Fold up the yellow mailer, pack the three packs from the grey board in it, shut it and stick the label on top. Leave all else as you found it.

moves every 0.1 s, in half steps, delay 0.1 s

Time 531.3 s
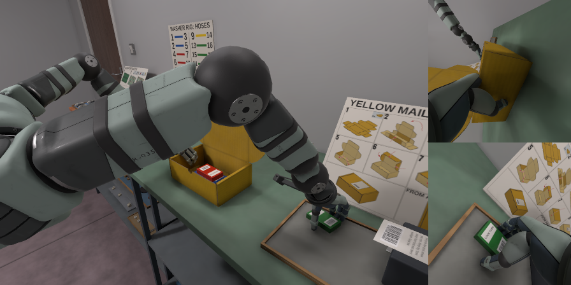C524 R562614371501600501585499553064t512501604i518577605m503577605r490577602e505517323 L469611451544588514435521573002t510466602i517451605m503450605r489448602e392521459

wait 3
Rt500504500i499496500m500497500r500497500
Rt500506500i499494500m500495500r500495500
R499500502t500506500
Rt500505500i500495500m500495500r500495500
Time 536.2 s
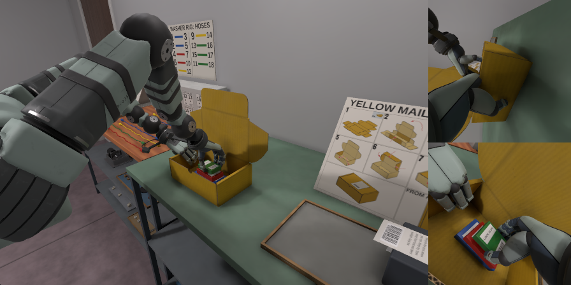C524 R489604429500600500572500570039t513513604i518565605m503565605r490565602e470504366 L469611451544588514435521573002t510466602i517451605m503450605r489448602e392520459

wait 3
R503502499
hold
hold
R503500499
hold
R503502499
R502506501
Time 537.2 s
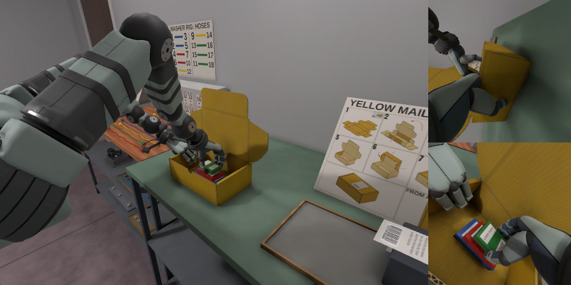C524 R489604428500600500572500570039t513513604i518565605m503565605r490565602e471504365 L469611451544588514435521573002t510466602i517451605m503450605r489448602e392521459

R502510501
R502514501
R503514499
R501514498
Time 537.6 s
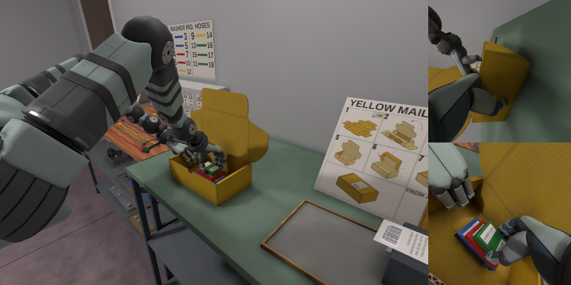C524 R489606428500600500572500570039t513513604i518565605m503565605r490565602e471505366 L469611451544588514435521573002t510466602i517451605m503450605r489448602e392521459

R501500498
hold
R502502501
hold
